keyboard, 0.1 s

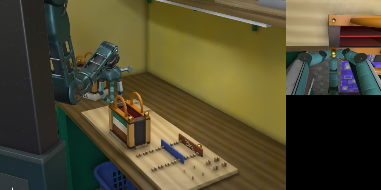R -137 639 1456, 0 100 -1, 1 -1 -100, 13, tips 0 -15 153, 13 7 152, -13 8 152. Base. Camera 813, 0 39 92, 100 1 0

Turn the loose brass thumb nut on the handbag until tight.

> d1 r2 s1 q12 x1
